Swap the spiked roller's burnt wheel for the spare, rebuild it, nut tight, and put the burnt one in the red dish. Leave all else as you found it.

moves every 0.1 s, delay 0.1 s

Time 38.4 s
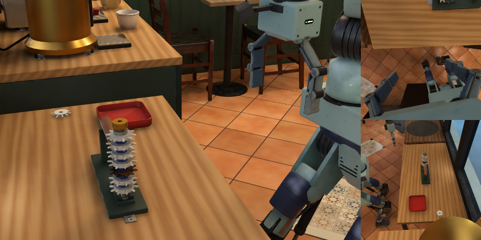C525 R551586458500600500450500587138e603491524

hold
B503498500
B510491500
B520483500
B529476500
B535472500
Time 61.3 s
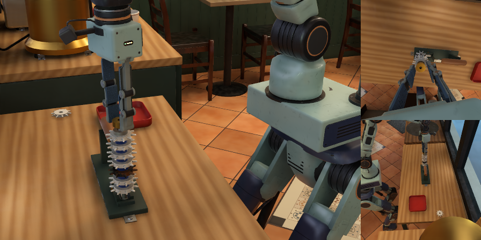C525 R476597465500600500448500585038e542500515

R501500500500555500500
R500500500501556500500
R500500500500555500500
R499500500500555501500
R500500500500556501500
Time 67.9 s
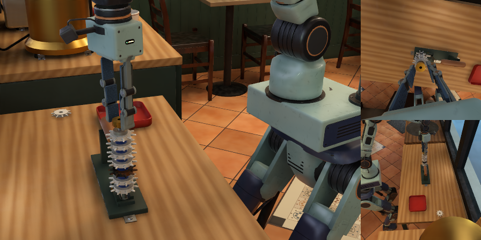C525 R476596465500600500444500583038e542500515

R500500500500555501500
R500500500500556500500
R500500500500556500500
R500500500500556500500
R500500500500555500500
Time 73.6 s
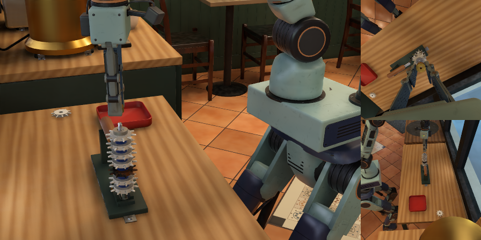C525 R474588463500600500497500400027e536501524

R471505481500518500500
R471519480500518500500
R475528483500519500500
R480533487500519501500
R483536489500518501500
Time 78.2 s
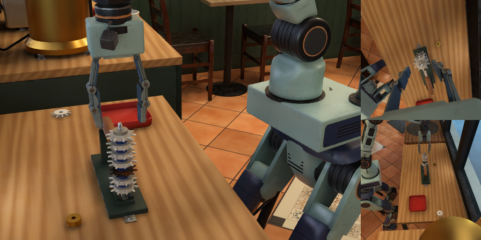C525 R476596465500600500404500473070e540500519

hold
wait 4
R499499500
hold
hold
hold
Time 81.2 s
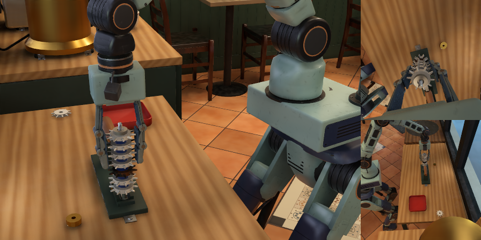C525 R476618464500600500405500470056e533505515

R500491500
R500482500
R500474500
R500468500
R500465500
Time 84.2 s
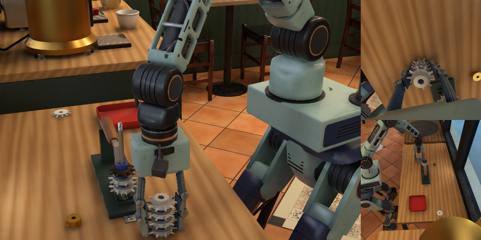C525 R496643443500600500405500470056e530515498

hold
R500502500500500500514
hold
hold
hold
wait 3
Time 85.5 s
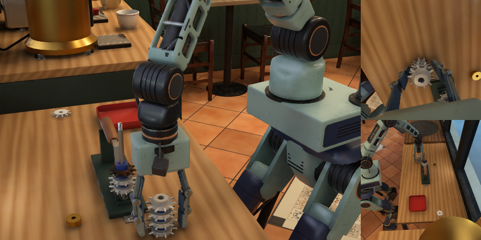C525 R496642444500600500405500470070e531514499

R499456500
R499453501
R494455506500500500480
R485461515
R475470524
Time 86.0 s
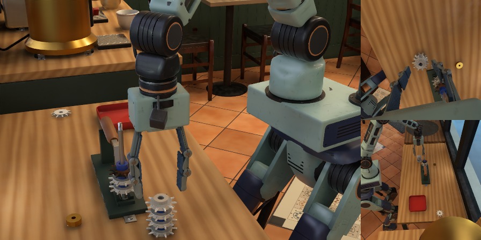C525 R495619445499600500405499470070e538505507

R469482531
R468495534
R469507533
R476517525
R487523513
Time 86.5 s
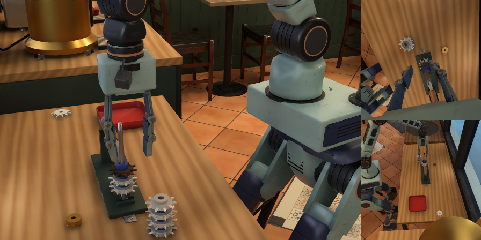C525 R479612461500600500405500470049e536503515

R496520504
R499512501
R500505500
hold
hold
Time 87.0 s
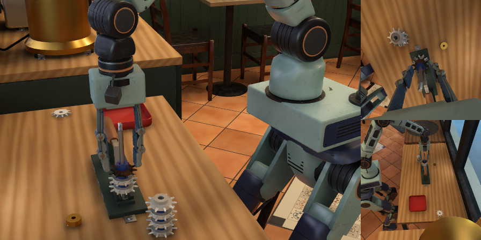C525 R476620464500600500405500470050e532506515

R500500500
R500500500500500500462
hold
hold
hold
hold
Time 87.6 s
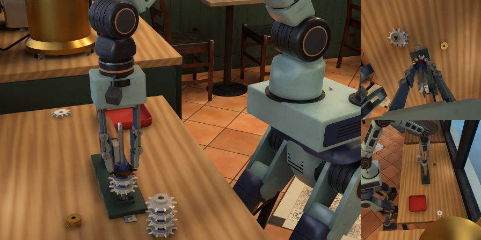C525 R476620464500600500405500470031e532506515

hold
hold
hold
hold
hold
R500493500
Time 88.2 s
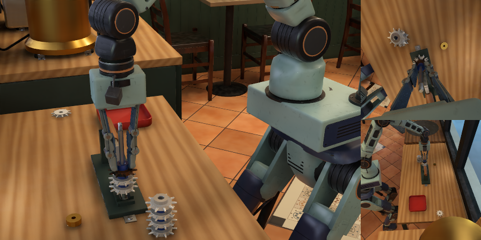C525 R476620464500600500405500470023e532506515

R500484500
R500470500
R499460500
R499453500
R500453500
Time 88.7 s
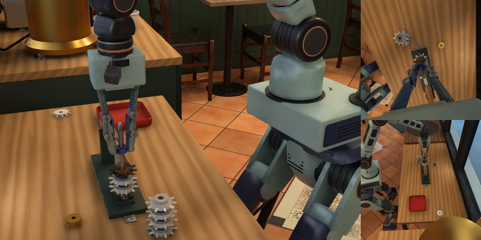C525 R476608464499600500405499470023e536503517

R501458500
R505469501
R516485503
R528500503
R536517504
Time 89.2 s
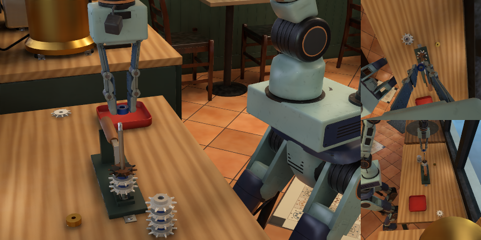C525 R479590465499600500405499470023e543498521

R537530504
R533539505
R528543504
R523546503500500499500
R519547502
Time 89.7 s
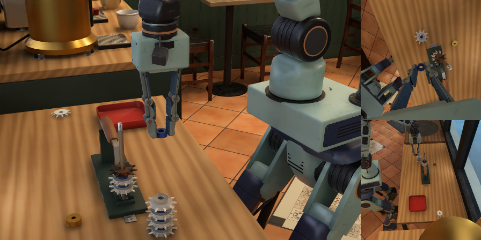C525 R497606467499600500405499470023e551495523

R515550502
R511550502
R506547501
R504544501
R502532500
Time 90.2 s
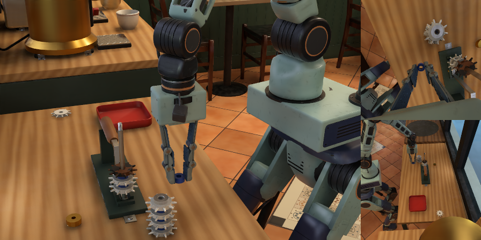C525 R504633468500600500405500470023e542500516

R501519500
R500510501
R500505500
hold
hold
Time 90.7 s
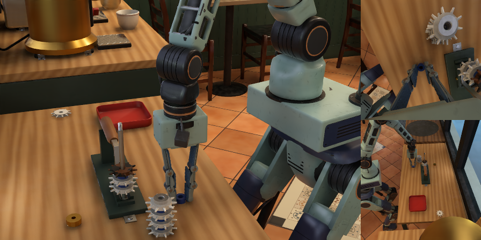C525 R504643468500600500405500470023e537504511

R500502500500500500527
hold
hold
hold
hold
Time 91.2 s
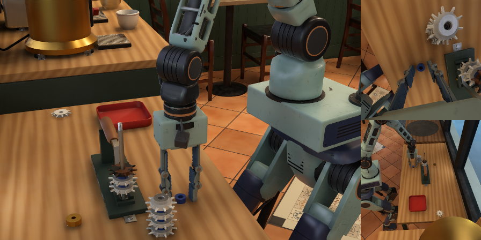C525 R504643468500600500405500470049e537504511

hold
R500495500
R500488500
R499475500500500500520
R498460499
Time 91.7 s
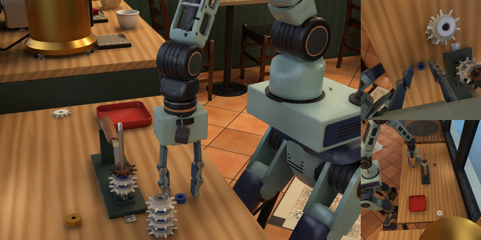C525 R505640468500600500405500470050e538503512

R496451499
R493447499
R490447499
R487446498
R483447498
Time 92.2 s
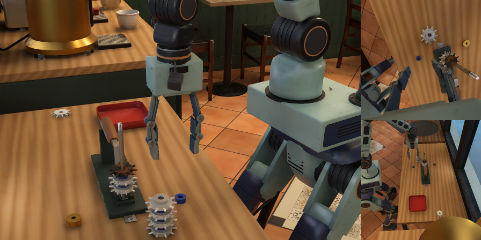C525 R501612468500600500405499470070e550496522

R479449497
R474455496
R468461496
R466479496
R467501496
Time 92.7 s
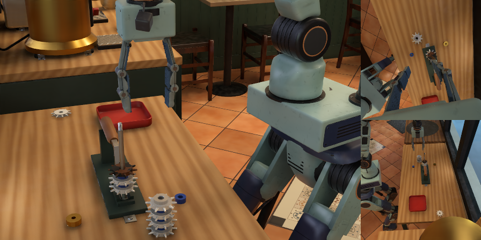C525 R488588466500600500405500470070e551495524

R472524496
R479542497
R487552498e480513487
R492555499e483512487
R496551500
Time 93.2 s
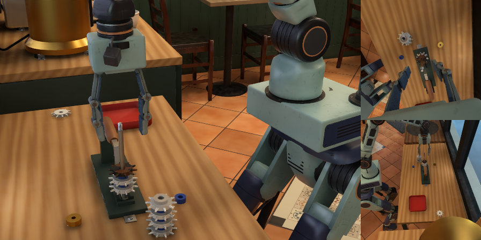C525 R476606464501600500405501470070e538502518

R499543500
R500530500
R500516500
R501506500
hold
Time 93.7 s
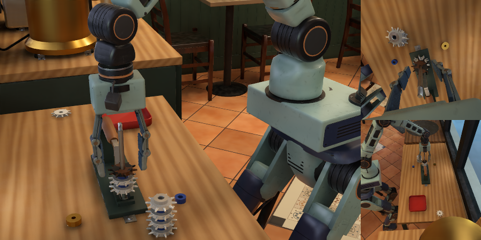C525 R476623464500600500405500470070e531507513

hold
hold
R500500500500500500476
hold
hold
hold
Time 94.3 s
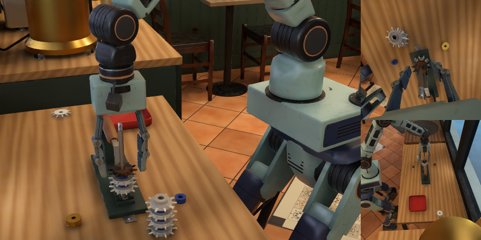C525 R476623464500600500405500470060e531507513

hold
hold
hold
hold
R500492500
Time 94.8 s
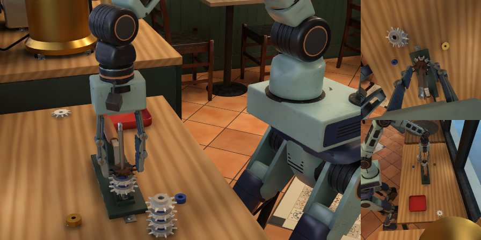C525 R476623464500600500405500470056e531507513

R500481500
R499466500
R499456500
R499449500
R499450501
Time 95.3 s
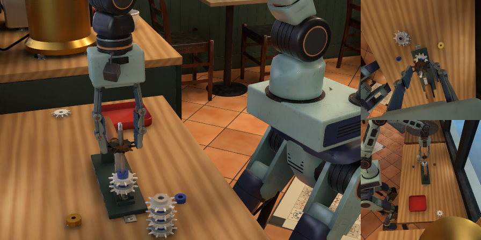C525 R476607464500600500405500470056e536503516

R499457503
R499468507
R498483522
R496495538
R495504550
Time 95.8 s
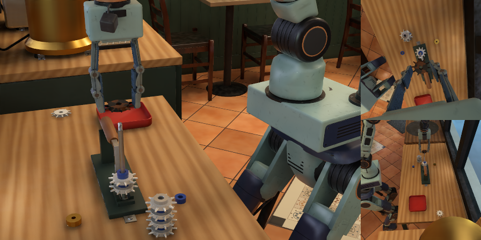C525 R475590471500600500405500470056e542499521

R495510553
R495514554
R495516554
R495518553
R495519552
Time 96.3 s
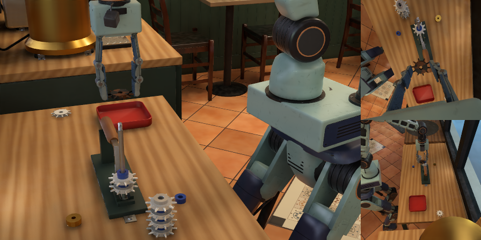C525 R472596500500600499405500470056e548495531

R495519552
R495520552
R495521552
R495522551
R496523551
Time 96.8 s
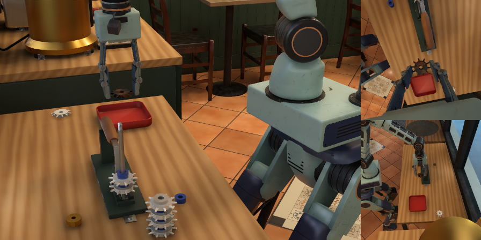C525 R469607528500600499405500470056e546495537

R496524551
R495524550
R495526549
R495528548
R496528544
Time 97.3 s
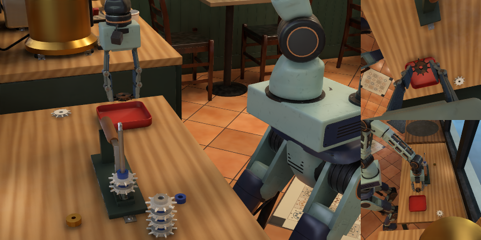C525 R467621556500600500405500470056e538499545

R498526533
R499522521
R499514509
R499506502
hold
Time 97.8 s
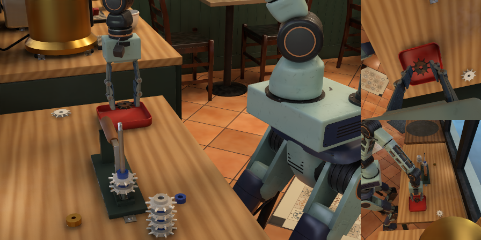C525 R466632569500600500405500470056e529504552

hold
R500500500
hold
R500501500
R499502503
R498504506
R497509507
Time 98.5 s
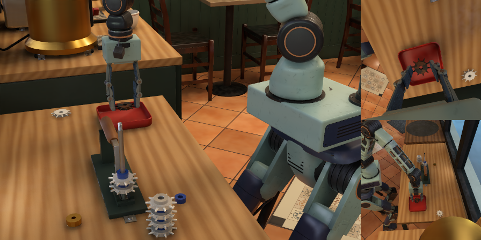C525 R465633569500600500405500470056e529505552

R497514505
R499517503
R500517501
R500513500
R500508499
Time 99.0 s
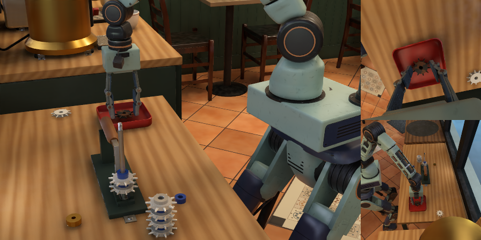C525 R465641571500600500405500470056e524509554

R500504500
R500503500
hold
hold
R500503500500500500514
hold
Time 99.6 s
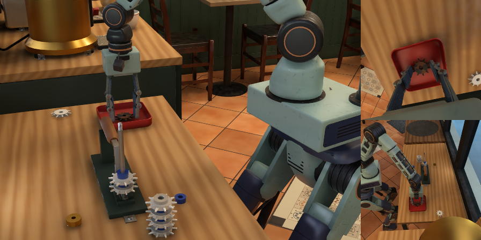C525 R465642571500600500405500470056e523509555

hold
R501502500
R501497500
R501490500
R498479501
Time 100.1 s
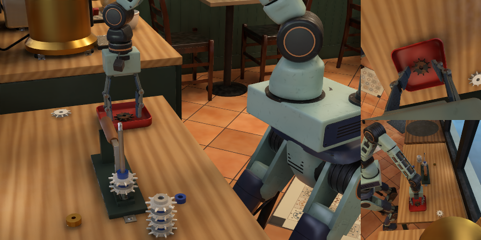C525 R465642571500600500405500470070e523509555

R494469501500499500500
R484468503
R468475507500499499500
R455485509500499499500
R449494510500498500500
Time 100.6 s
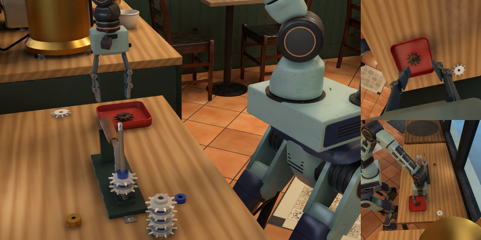C525 R455627573500600500405500469070e525507554

R447501510
R447507511500498501500
R448513510500498501500
R451517510
R460521508500499501500
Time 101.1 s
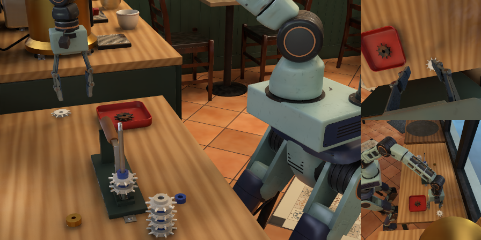C525 R427630579501600500406501465070e507526559

R475523505
R489518502
R496510501
hold
R500501500
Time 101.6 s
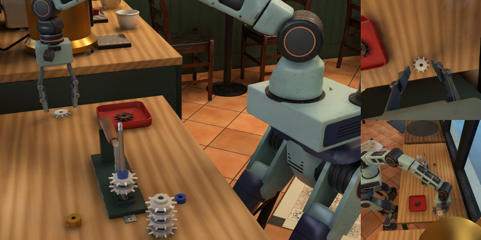C525 R417639581501600500406500465070e498542561

hold
hold
R500500500500499500500
hold
hold
R500503500
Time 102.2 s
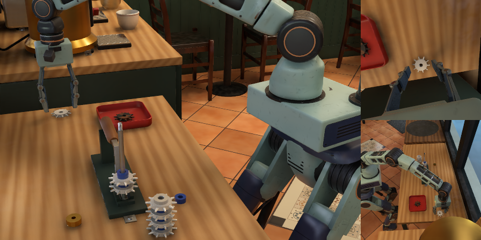C525 R417639581500600500407500464070e498542561

R500506499
R500510498500499500500
R500511499
R500508500
R500504500
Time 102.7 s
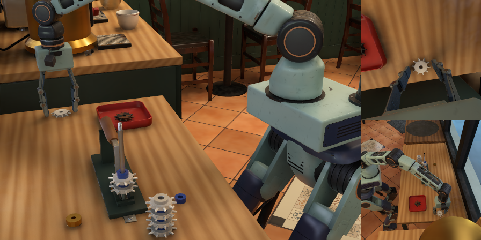C525 R417642580500600500407500463070e497544561

hold
hold
hold
R500500500500500500476
hold
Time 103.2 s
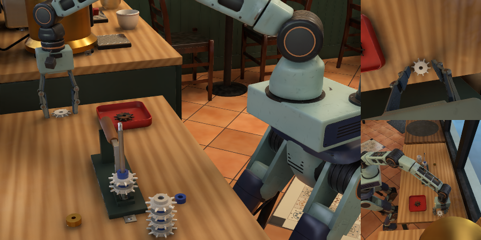C525 R417643580500600500407500463070e497544561

hold
hold
hold
hold
hold
